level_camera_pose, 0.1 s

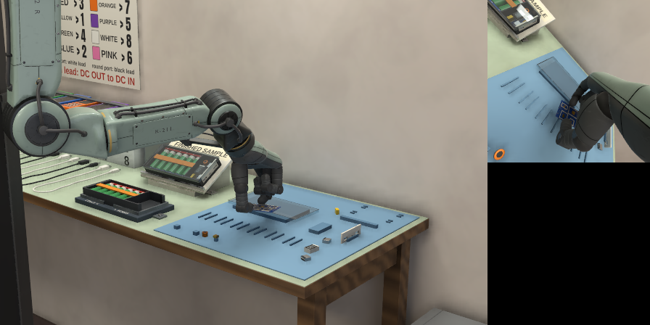R 27 554 1566, 10 99 -6, 54 0 84, 18, tips 23 30 129, 23 82 131, 8 53 79, -13 50 71. Camera 596, 0 28 96, 100 0 0
R507638642510599494554500584018t500500500i500500500m500500500r500500500

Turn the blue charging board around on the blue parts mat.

R503640642510599493567499574003t500502499i501496498m500500501
